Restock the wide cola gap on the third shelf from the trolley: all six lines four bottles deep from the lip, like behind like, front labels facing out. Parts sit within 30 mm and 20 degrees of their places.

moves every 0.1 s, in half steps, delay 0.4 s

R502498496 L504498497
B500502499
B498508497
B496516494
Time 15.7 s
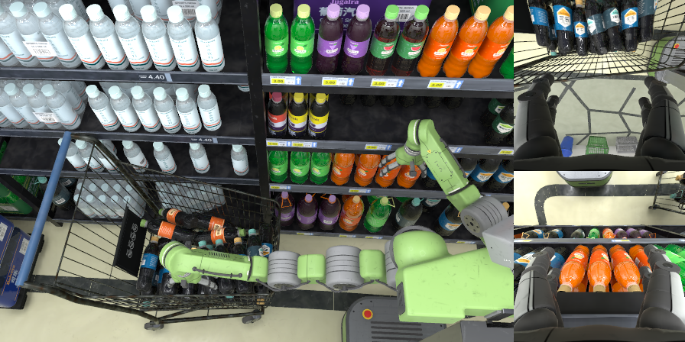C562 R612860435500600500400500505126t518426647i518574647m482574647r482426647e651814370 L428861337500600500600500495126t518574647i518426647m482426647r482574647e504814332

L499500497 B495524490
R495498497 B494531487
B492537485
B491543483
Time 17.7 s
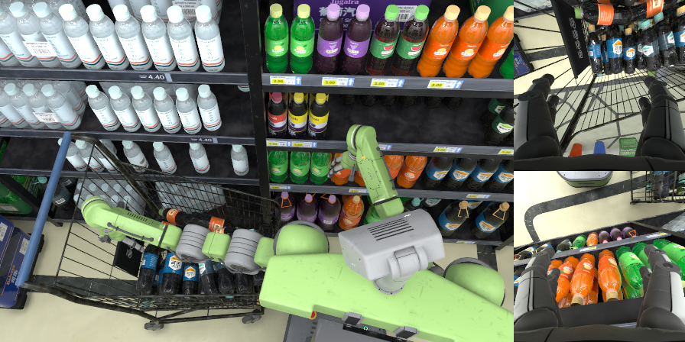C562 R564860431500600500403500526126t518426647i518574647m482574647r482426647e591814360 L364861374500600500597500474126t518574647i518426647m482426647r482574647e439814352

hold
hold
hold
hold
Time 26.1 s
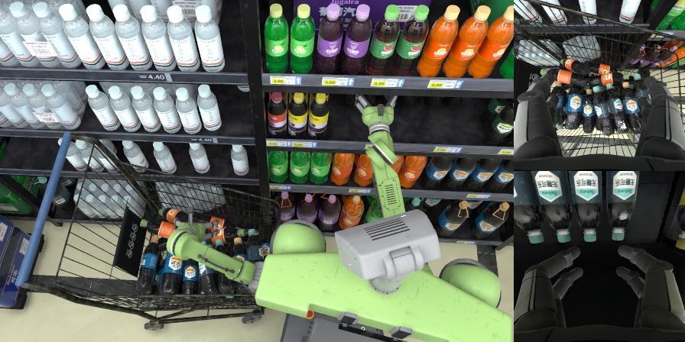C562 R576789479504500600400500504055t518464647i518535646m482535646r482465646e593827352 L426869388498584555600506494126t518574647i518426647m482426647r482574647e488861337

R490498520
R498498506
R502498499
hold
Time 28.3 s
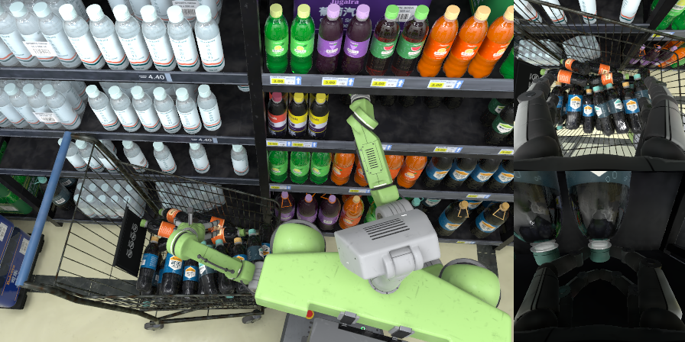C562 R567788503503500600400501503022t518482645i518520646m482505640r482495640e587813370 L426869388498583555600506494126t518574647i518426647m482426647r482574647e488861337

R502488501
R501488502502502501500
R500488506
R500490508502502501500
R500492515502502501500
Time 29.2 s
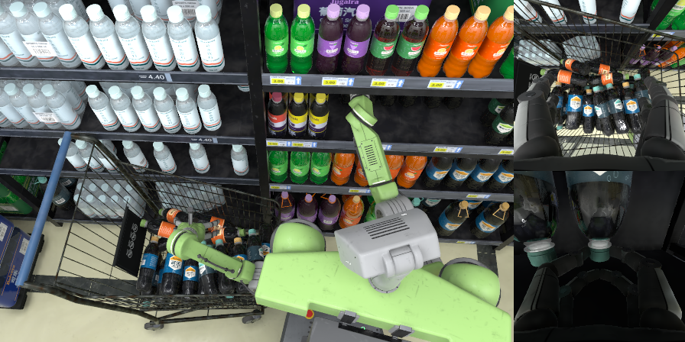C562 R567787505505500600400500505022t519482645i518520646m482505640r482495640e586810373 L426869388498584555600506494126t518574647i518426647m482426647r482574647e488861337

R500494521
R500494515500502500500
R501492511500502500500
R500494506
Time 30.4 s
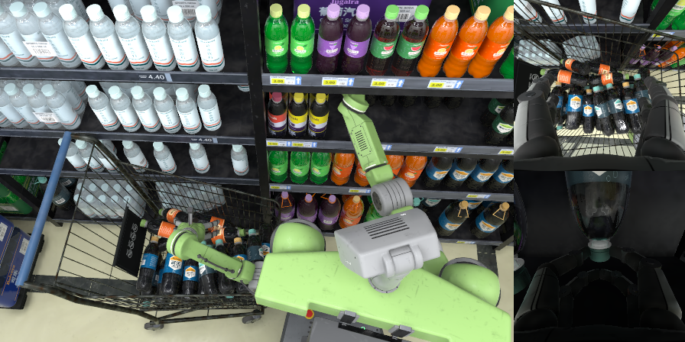C562 R566788517511499599401500511022t519482645i518520646m482505640r482495640e583801381 L426869388498584555600506494126t518574647i518426647m482426647r482574647e488861337

hold
hold
hold
R502498494t500528486i500458476m500475484r500525484
Rt500513495i500480492m500489494r500511494
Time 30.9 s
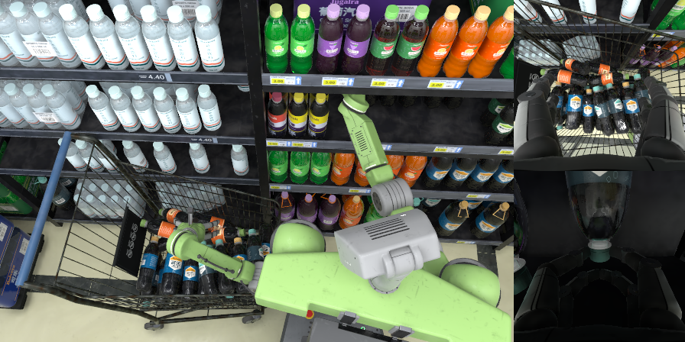C562 R567788517511500599401500511022t519482645i518520646m482505640r482495640e583801381 L426869388498584555600506494126t518574647i518426647m482426647r482574647e488861337

Rt500499500i500500501m500501500r500499500
Rt500499500i500501500m500502500r500498500
Rt500499500i500501500m500502500r500498500
Rt500499500i500501500m500502500r500498500
Rt500496500i500503500m500505501r500495501
Rt500488501i500511500m500518504r500482504
Rt500486501i500514500m500524505r500477505
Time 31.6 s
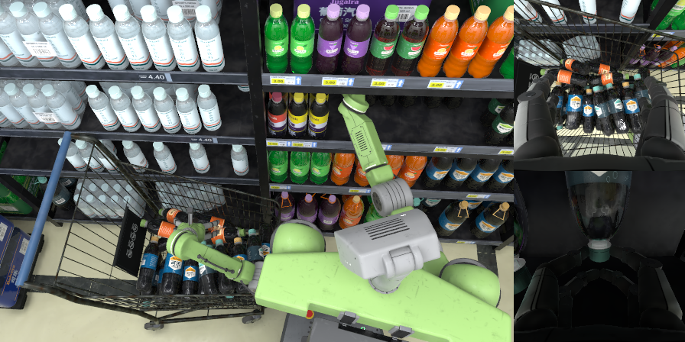C562 R566788517511500599401500511027t519479646i518523647m482507641r482493641e583801381 L426869388498584555600506494126t518574647i518426647m482426647r482574647e488861337

Rt500491501i500511500m500520504r500480504
Rt500496500i500504500
Rm500505501r500494501
R502498494i500499500m500503500r500497500
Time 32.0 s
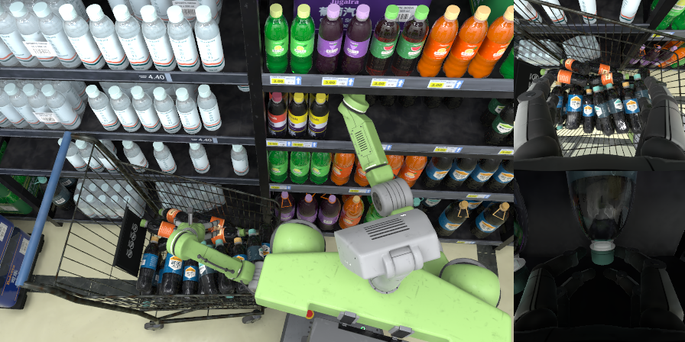C562 R566788517511500599401500511042t519471646i518529647m482518644r482482644e583801381 L426869388498584555600506494126t518574647i518426647m482426647r482574647e488861337

R500500484
R498504468
R498504456498500499500
R498500448
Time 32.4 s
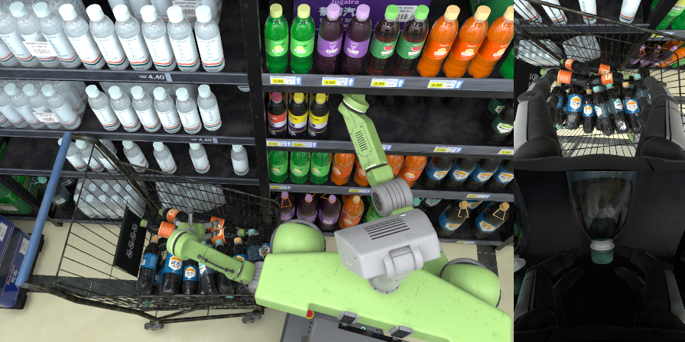C562 R567788517511500599401500511056t519465647i518536647m482534647r482466647e583801381 L426869388498584555600506494126t518574647i518426647m482426647r482574647e488861337

R497496435
R499496423
R519496426500504500500
R548496439500510500500
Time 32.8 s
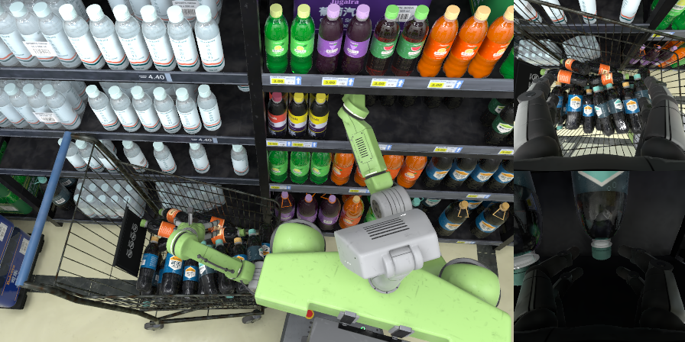C562 R566789511510501599401500510055t519464647i518536647m482535647r482465647e583806378 L426869388498584555600506494126t518574647i518426647m482426647r482574647e488861337

R570498466502514501500
R578500489502516501500
R566500500500514500500
R548498499500510500500
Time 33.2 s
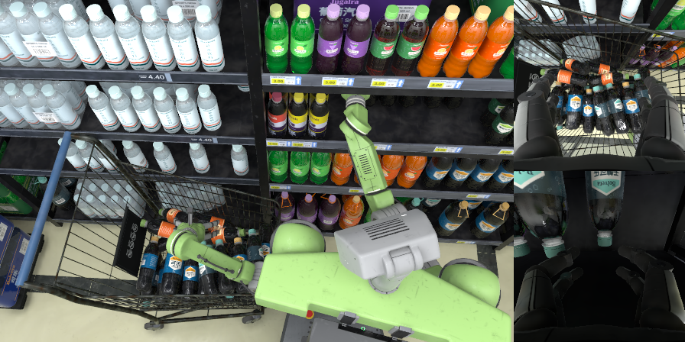C562 R568788496512501599401500512055t519464647i518536647m482535647r482465647e584817368 L426869388498583555600506494126t518574647i518426647m482426647r482574647e488861337

R526498497
R512496495
R505496495500502500500
hold
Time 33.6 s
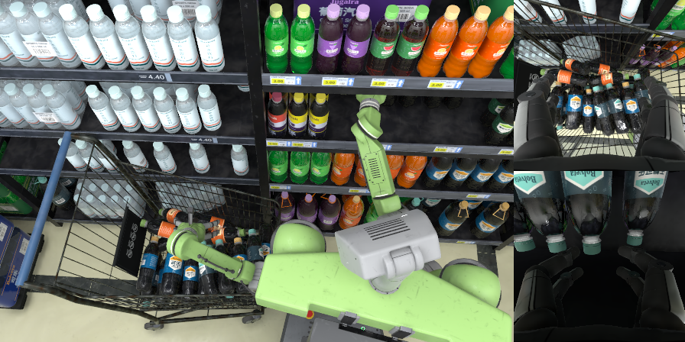C562 R583789494522501598402500522055t519464647i518536647m482535647r482465647e589820365 L426869388498584555600506494126t518574647i518426647m482426647r482574647e488861337

hold
R506498514t500502500i500498500m500498500r500502500
R512496530t500507500i500493500m500493500r500507500
R512496532t500512500i500488500m500488500r500512500
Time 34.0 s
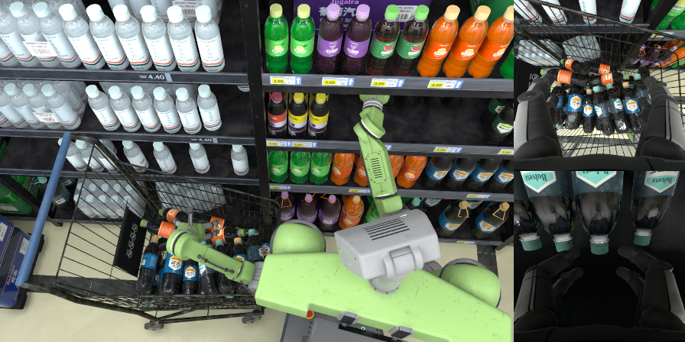C562 R584788494523501597403500523055t519464647i518536647m482535647r482465647e589820365 L426869388498583555600506494126t518574647i518426647m482426647r482574647e488861337

R508498523t500512500i500488500m500488500r500512500
Rt500512500i500488500m500488500r500512500
Rt500511500i500488500m500488500r500511500
R503498497t500508496i500487495m500488495r500512495
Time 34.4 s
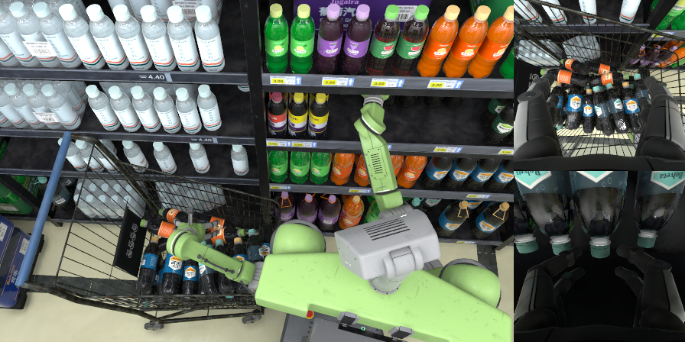C562 R586788499523501597403500523042t519471647i518530647m482529647r482471647e590817369 L426869388498584555600506494126t518574647i518426647m482426647r482574647e488861337

Rt500520489i500468483m500473485r500527485
Rt500531481i500454470m500463474r500537474
Rt500532481m500472480r500529480
Rt500534481i500454470m500471481r500529481
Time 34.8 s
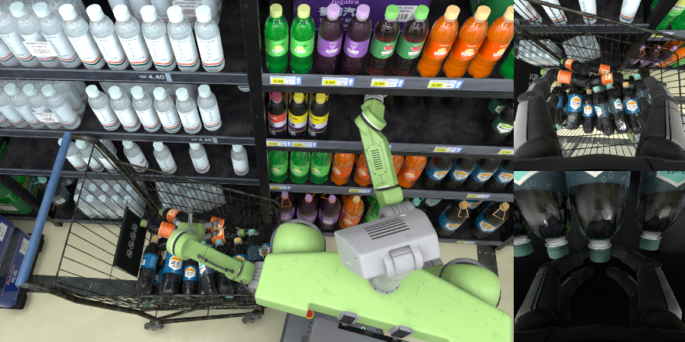C562 R586788500523501597403500523026t519480648i518523648m482516647r482483647e590816370 L426869388498583555600506494126t518574647i518426647m482426647r482574647e488861337

Ri500453470
Rt500533482
hold
R501498496
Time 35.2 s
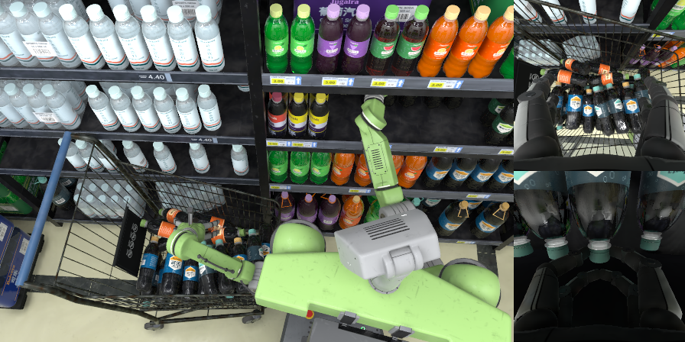C562 R586788501523501597403500523023t519482645i518520646m482505640r482495640e590816370 L426869388498584555600506494126t518574647i518426647m482426647r482574647e488861337

R501492496502500499500
R502486494
R502486499
R501486502502498501500
R502490507
R502490509502496501500
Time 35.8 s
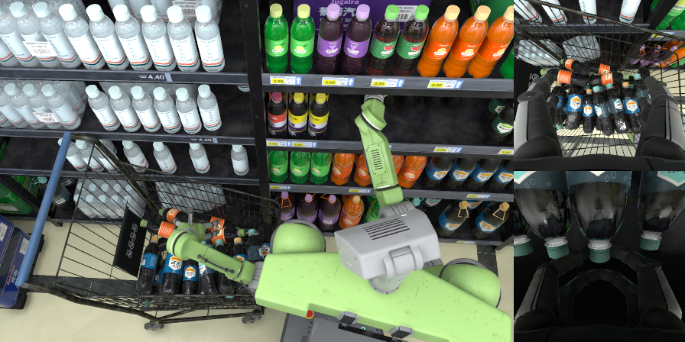C562 R586788501523500597403500523022t519482645i518520646m482505640r482495640e590816370 L426869388498584555600506494126t518574647i518426647m482426647r482574647e488861337

R502492515
R502496521500496500500
R503492526500494500500
R503496528500494500500
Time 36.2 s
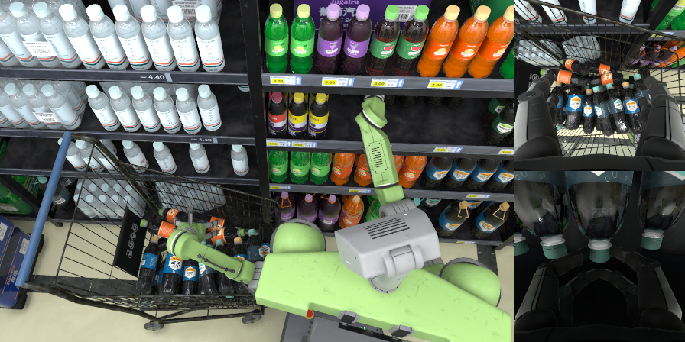C562 R586787502522500598402500522022t519482645i518520646m482505640r482495640e590815371 L426869388498584555600506494126t518574647i518426647m482426647r482574647e488861337

R501494525502494501500
R502494521
R501494517500496500500
R503494513500496500500
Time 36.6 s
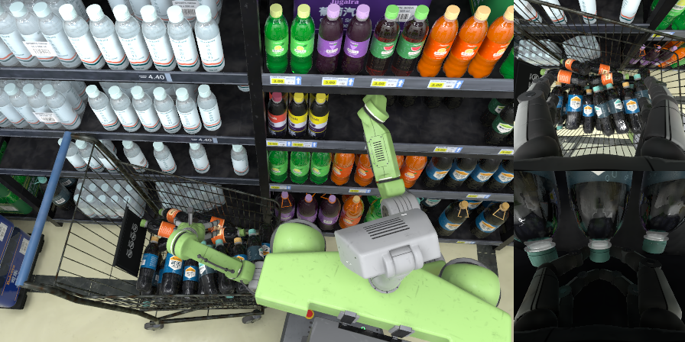C562 R586787508519500598402501519022t519482645i518520646m482505640r482495640e591812374 L426869388498584555600506494126t518574647i518426647m482426647r482574647e488861337

R502496509
R501496504
R500502500
R501506496
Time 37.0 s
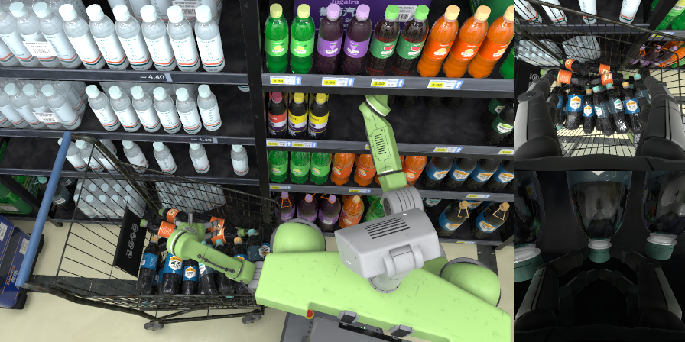C562 R586787514516500599401500516022t519482645i518520646m482505640r482495640e592806378 L426869388498584555600506494126t518574647i518426647m482426647r482574647e488861337

R502504494
hold
hold
hold
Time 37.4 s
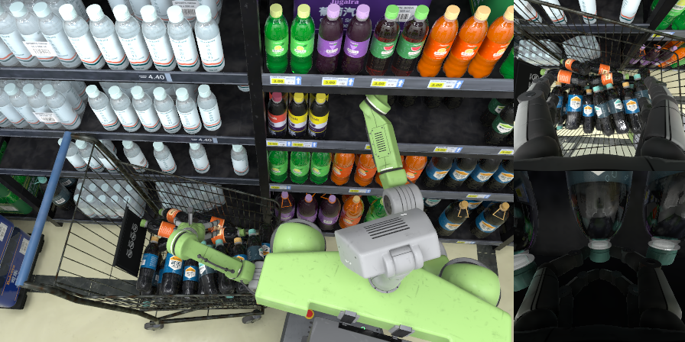C562 R586788516515500599401500515022t519482645i518520646m482505640r482495640e592806379 L426869388498584555600506494126t518574647i518426647m482426647r482574647e488861337

R503500497t499525488i501462479m500477486r500523486
Rt500509497i500485495m500492496r500508496
R503500497t500499500i500500501m500500501r500500501
Ri500501500m500501500r500499500
Rt500499499i500501499m500501499r500499499
Rt500498500i500501499m500501499r500499499
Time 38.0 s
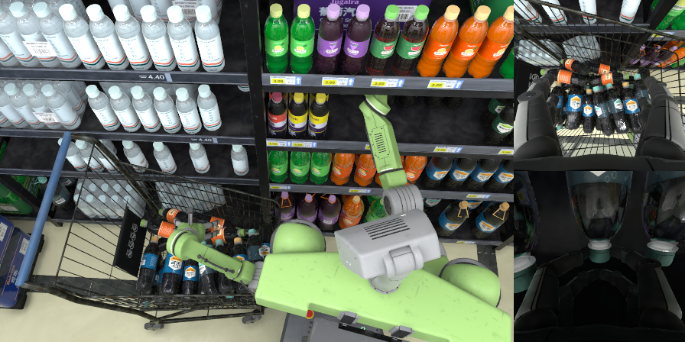C562 R586788515515499599401500515023t519482645i518521646m482505641r482495641e592806379 L426869388498584555600506494126t518574647i518426647m482426647r482574647e488861337

Rt500494500i500504499m500508501r500492501
Rt500488501i500511500m500520504r500481504
Rt500487501i500516500m500523505r500477505
Ri500512500m500519503r500481503
Rt499494500i500503500
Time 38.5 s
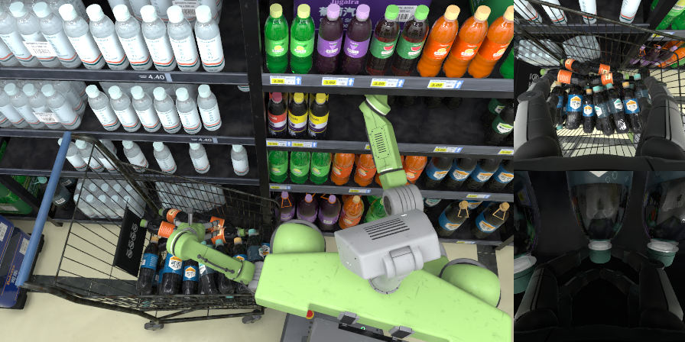C562 R586788515515499599401500515030t519478645i518524646m482508641r482492641e592806379 L426869388498583555600506494126t518574647i518426647m482426647r482574647e488861337

Rt499496501m500506501r500494501
R502498492i500497501
R500498477500498500500
R496500462i500499500
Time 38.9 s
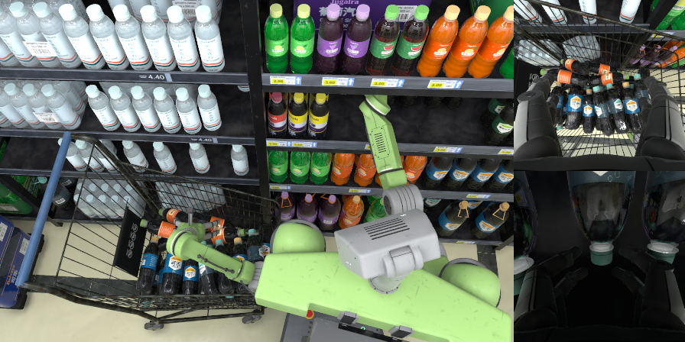C562 R586788515515500599401500515056t519466646i518538646m482529646r482471646e592806379 L426869388498584555600506494126t518574647i518426647m482426647r482574647e488861337

R496500447
R497498437499500502500t500502500
R499496421
R508496411500498500500t500502499
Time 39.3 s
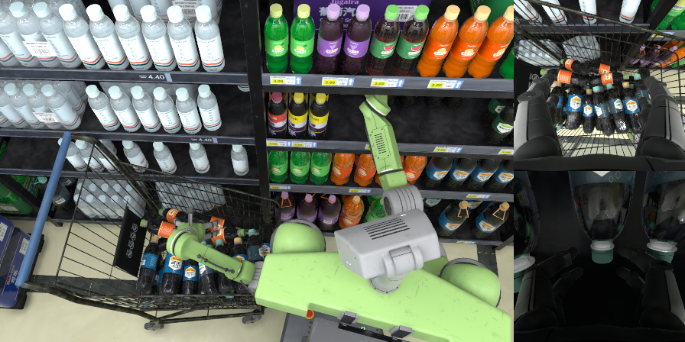C562 R586789513514500599401500514058t518462647i518536647m482535647r482465647e592809376 L426869388498584555600506494126t518574647i518426647m482426647r482574647e488861337

R552498434500486500500
R599498465500474500500
R628498488500470500500
R630498495502470501500
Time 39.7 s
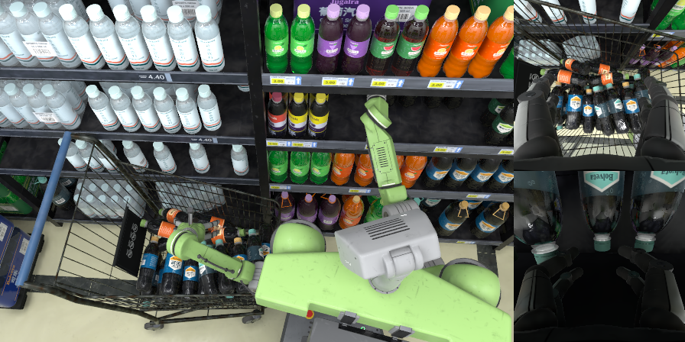C562 R585789499514500599401500514056t518463647i518536646m482535647r482465647e593819365 L426869388498584555600506494126t518574647i518426647m482426647r482574647e488861337

R617498497502470501500
R599496496502474501500
R574494494502480501500
R552494494500486500500
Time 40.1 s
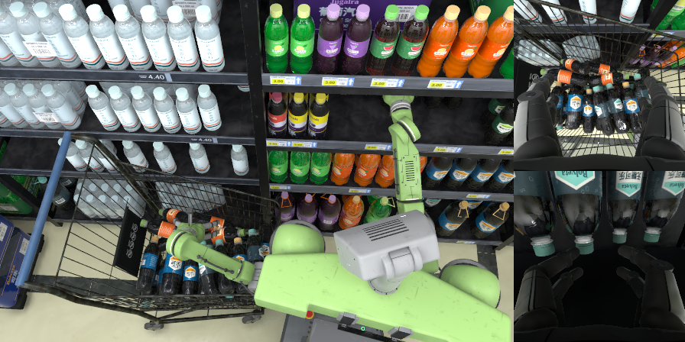C562 R600789492499501600400500499056t518464646i518536646m482535647r482465647e604821360 L426869388498583555600506494126t518574647i518426647m482426647r482574647e488861337

R528498495500492500500
R513498497500496500500
hold
hold
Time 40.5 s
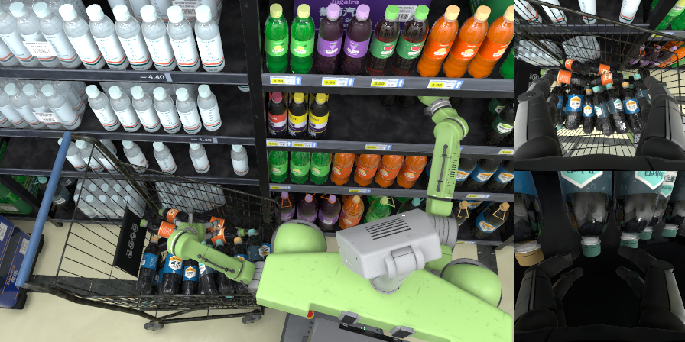C562 R621788492482500598402500482056t518464646i518536646m482535647r482465647e618821362 L426869388498584555600506494126t518574647i518426647m482426647r482574647e488861337

hold
hold
hold
hold
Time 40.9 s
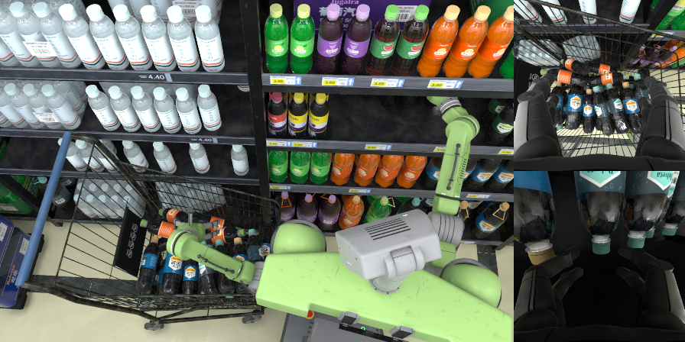C562 R625788492478500597403500478056t518464646i518536646m482535647r482465647e621820363 L426869388498584555600506494126t518574647i518426647m482426647r482574647e488861337

R501496496
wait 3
R496498513t500505500i500495500m500495500r500505500
R490498528t500510500i500490500m500489500r500511500
R489498530t500512500i500488500m500488500r500512500
R494500523t500512500i500488500m500487500r500513500
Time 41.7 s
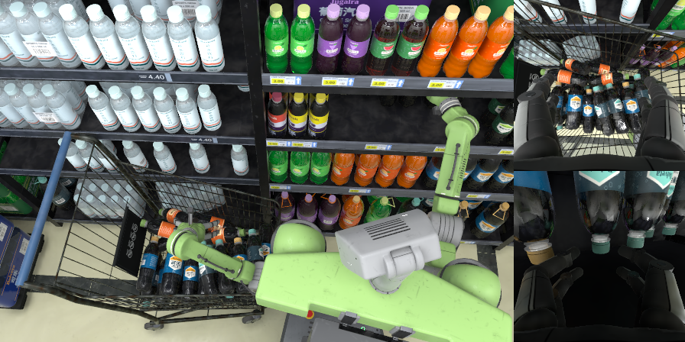C562 R624788492478500597403500478056t518464646i518536646m482535647r482465647e621820363 L426869388498584555600506494126t518574647i518426647m482426647r482574647e488861337

R497498510t500511500i500488500m500487500r500513500
R500498500t500503500i500498500m500498499r500502499
Rt500512495i500481492m500482492r500518492
Rt501525488i500463480m500467481r500533481
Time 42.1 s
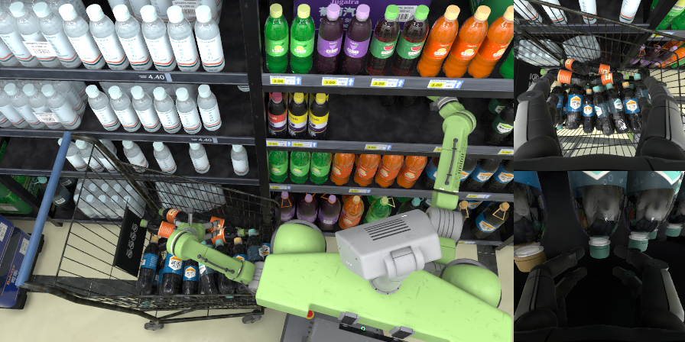C562 R623788497478500597403500478038t518473646i518527647m482526647r482474647e621817366 L426869388498584555600506494126t518574647i518426647m482426647r482574647e488861337

Rt501533481i500454470m500460472r500540472
R501498498502500501500i500455471m500471479r500529479
Rt500534481i500454470m500469479r500531479
Ri500453470
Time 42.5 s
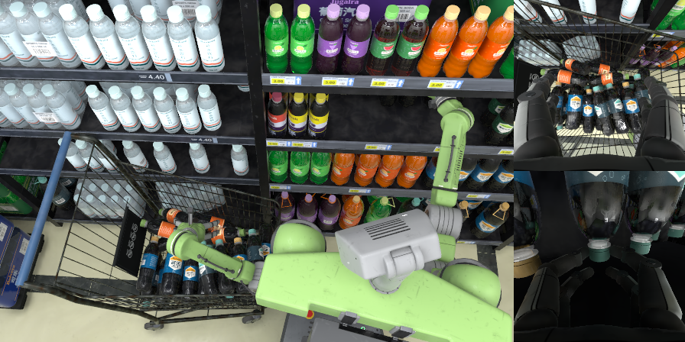C562 R622788499478500597403500478024t518480646i518520646m482509643r482491643e621816367 L426869388498583555600506494126t518574647i518426647m482426647r482574647e488861337

hold
hold
R503494497
R504490499500502500500
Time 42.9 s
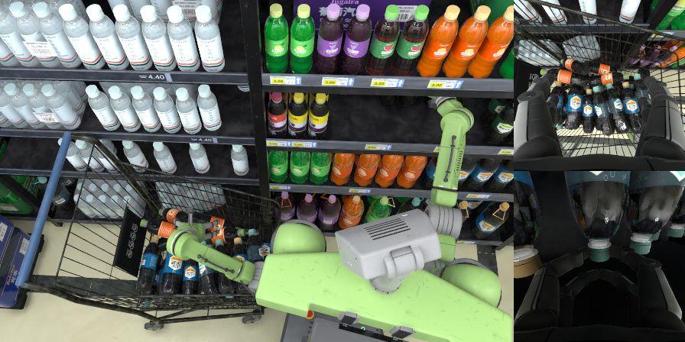C562 R622788499478500597403500478022t519482645i518520646m482505641r482495641e621817367 L426869388498584555600506494126t518574647i518426647m482426647r482574647e488861337

R504488501500504500500
R503490503500504500500
R502490507500506500500
R502492509502510501500
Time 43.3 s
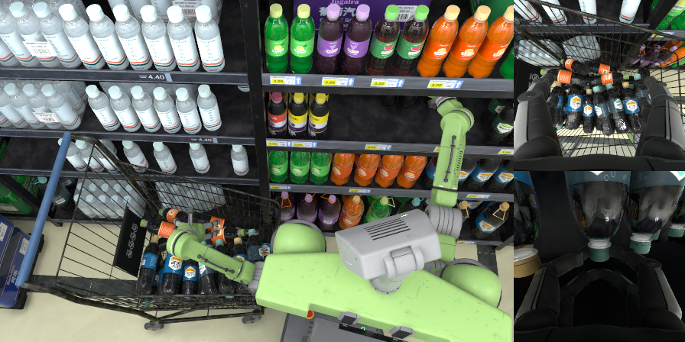C562 R622788499478500598402500478022t519482645i518520646m482505641r482495641e621817367 L426869388498584555600506494126t518574647i518426647m482426647r482574647e488861337

R503494513502514501500
R503492518500516500500
R506492522500518500500
R505494526500520500500
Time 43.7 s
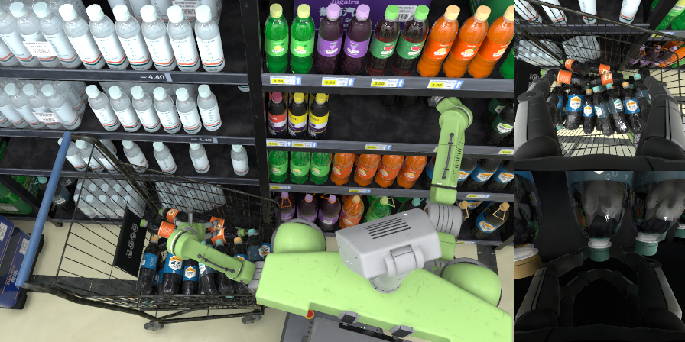C562 R623787501482501598402500482022t519482645i518520646m482505641r482495641e620815368 L426869388498584555600506494126t518574647i518426647m482426647r482574647e488861337

R506498524500520500500
R505494520502516501500
R504496516502514501500t499533482i501453470m500469478r500531478
R503492511502512501500i501453470
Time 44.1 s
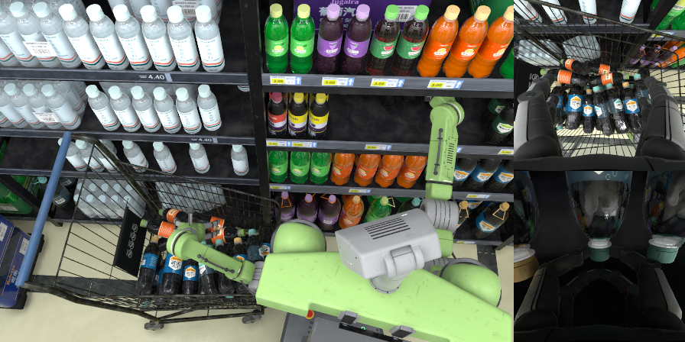C562 R624787507495501600400500495022t519482645i518520646m482505641r482495641e616811371 L426869388498584555600506494126t518574647i518426647m482426647r482574647e488861337

R502494507500510500500i502453470
R503496503i502453470
R502502499i502453470
R503508497500502500500i502453470
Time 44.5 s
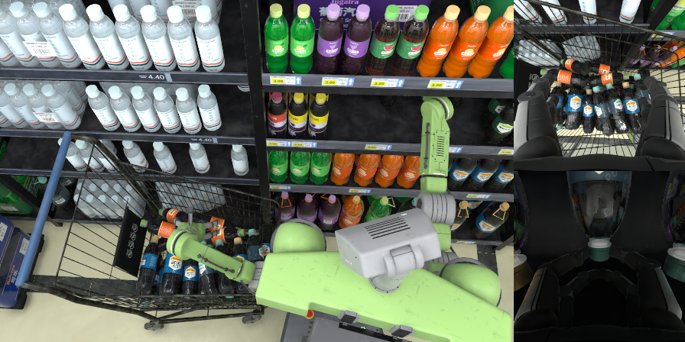C562 R625787511505500600400500505022t519482645i518520646m482505641r482495641e614808374 L426869388498584555600506494126t518574647i518426647m482426647r482574647e488861337

R501506496i502453470
R501504496i502453470
Ri502453470
Ri502453470
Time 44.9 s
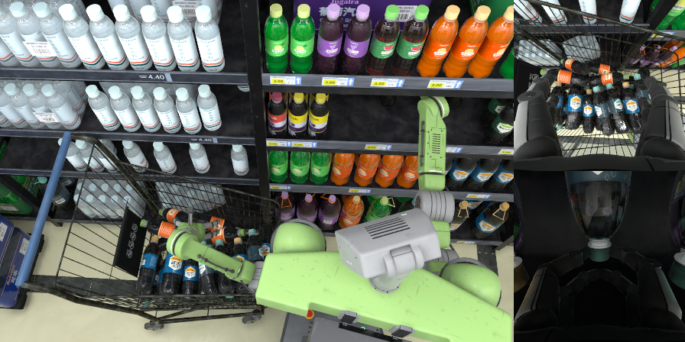C562 R625788513508500600400500508022t518482645i518520646m482505641r482495641e613806375 L426869388498584555600506494126t518574647i518426647m482426647r482574647e488861337

R502498499i502453470
Ri502453470
R501498496i502453470
Ri502453470
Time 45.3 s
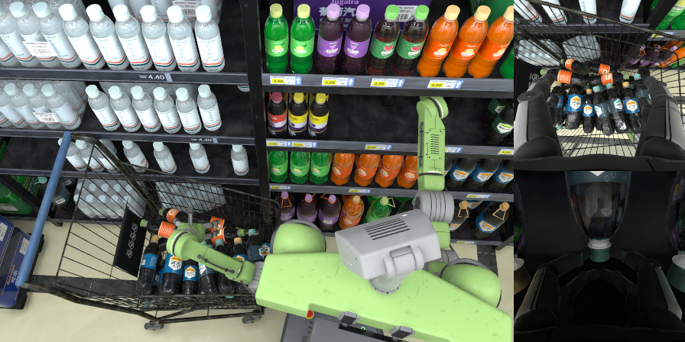C562 R625788512509500600400500509022t518482645i518520646m482505641r482495641e613806375 L426869388498583555600506494126t518574647i518426647m482426647r482574647e488861337

R501500496t500529485i502458476m500473482r500527482
Rt500513495i501481493m500488494r500512494
Rt500499500i500500501m500501500r500499500
Rt500499500i500501500m500502500r500498500
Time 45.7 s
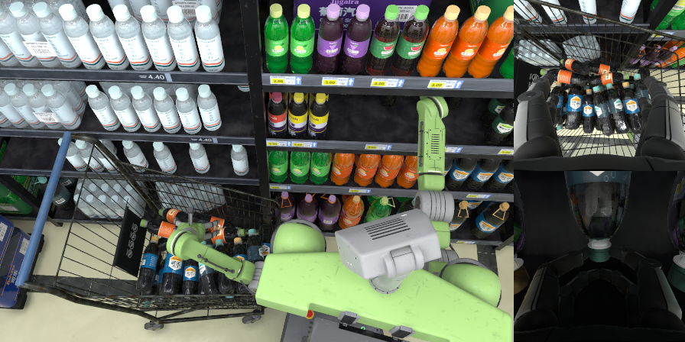C562 R625788513509500600400500509022t518482645i518520646m482505641r482495641e613806375 L426869388498584555600506494126t518574647i518426647m482426647r482574647e488861337

Rt500499500m500502500r500498500
Rt500499500i500501499m500502500r500498500
Rt500496499i500503499m500505500r500495500
Rt500488500i500511500m500518503r500482503
Rt500484501i500515501m500524504r500476504
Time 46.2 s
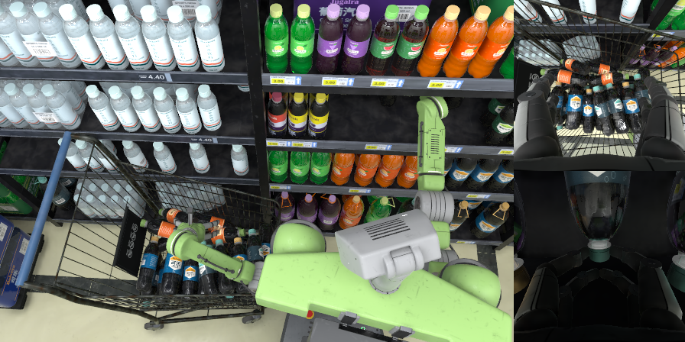C562 R625788512509500600400500509027t518479646i518522647m482507642r482493642e613806375 L426869388498583555600506494126t518574647i518426647m482426647r482574647e488861337

Rt500490501i500510501m500521504r500479504
Rt500497501i500504501
Ri500500499
Ri500499500
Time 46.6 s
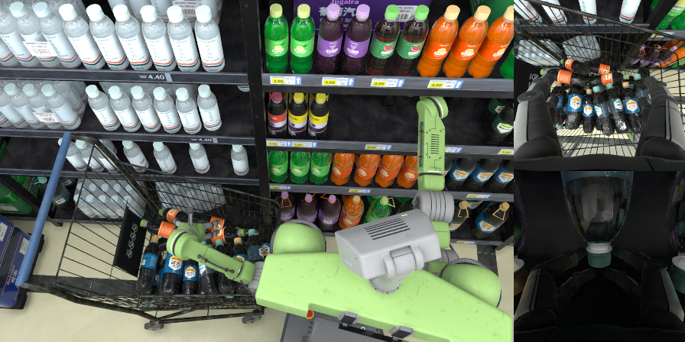C562 R625788513509500600400500509048t518468646i518532646m482523645r482477645e613806375 L426869388498584555600506494126t518574647i518426647m482426647r482574647e488861337

R500500484m500501500r500499500
R501504467m500501500r500499500
R500504454
R498498448501498502500
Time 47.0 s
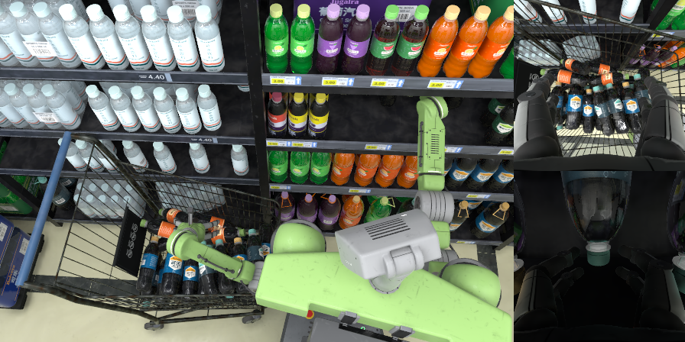C562 R625788513509500600400500509055t518465647i518535646m482534647r482466647e613806375 L426869388498584555600506494126t518574647i518426647m482426647r482574647e488861337

R497496437
R494498424
R473498432
R443496453500502500500
